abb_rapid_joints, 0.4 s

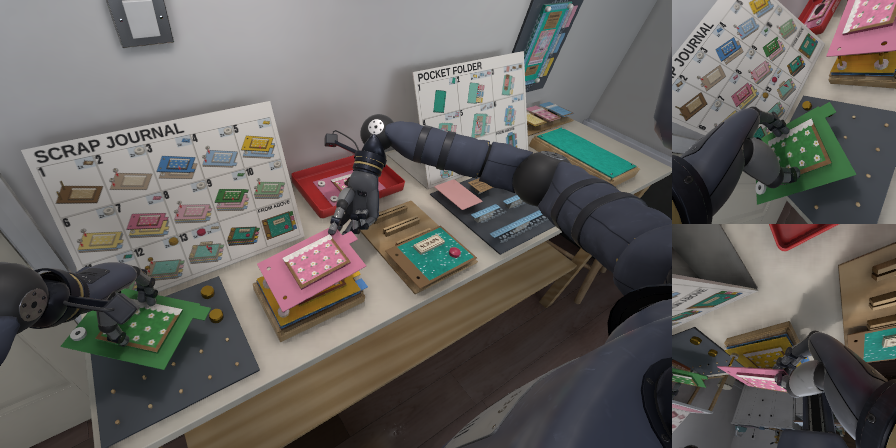R joints 73 31 -76 68 121 -92 99, 520 -60 105, -52 84 -12, -7 -19 -98, 0, tips 14 40 124, 24 51 125, 6 53 124, -10 42 56, -22 41 51. L joints 63 74 -64 112 82 -55 2, 509 300 94, 0 0 -100, -83 56 0, 57, tips 14 -11 125, 24 -81 126, 7 -85 125, -10 -43 56, -22 -41 51. Torso joints 603. Base. Camera 106 206 598, 61 -39 -69, -50 -86 6
T_ROB_R: MoveAbsJ [73.2,30.6,-75.9,67.7,121.1,-92.4,99.4], vmax, fine, tool0;
T_ROB_R: g_MoveTo 0.0;
T_ROB_R: Set_thumb [14.4,39.7,123.9];
T_ROB_R: Set_index [24.1,50.9,125.3];
T_ROB_R: Set_middle [5.6,52.7,124.4];
T_ROB_R: Set_ring [-10.1,42.4,56.1];
T_ROB_R: Set_little [-21.8,41.5,51.1];
T_ROB_L: MoveAbsJ [62.5,74.2,-64.4,112.0,81.9,-55.0,2.0], vmax, fine, tool0;
T_ROB_L: g_MoveTo 56.8;
T_ROB_L: Set_thumb [14.1,-11.2,124.5];
T_ROB_L: Set_index [24.5,-80.6,125.6];
T_ROB_L: Set_middle [7.1,-85.4,125.4];
T_ROB_L: Set_ring [-10.1,-43.3,55.6];
T_ROB_L: Set_little [-21.8,-41.5,51.4];
Set_torso [603.3];
Set_base [0.0,0.0,0.0];

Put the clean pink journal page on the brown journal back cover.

T_ROB_R: MoveAbsJ [72.5,29.2,-76.3,65.8,120.7,-92.4,99.3], vmax, fine, tool0;
T_ROB_R: Set_thumb [17.9,60.2,115.3];
T_ROB_R: Set_index [20.8,40.1,120.7];
T_ROB_R: Set_middle [5.1,45.5,120.8];
T_ROB_R: Set_ring [-10.6,42.0,56.5];
T_ROB_R: Set_little [-21.1,40.7,51.7];
T_ROB_L: g_MoveTo 42.1;
T_ROB_L: Set_thumb [16.8,-41.5,118.2];
T_ROB_L: Set_index [22.8,-65.6,123.6];
T_ROB_L: Set_middle [6.3,-70.1,122.5];
T_ROB_L: Set_ring [-10.2,-43.6,55.3];
T_ROB_L: Set_little [-21.4,-41.5,51.4];
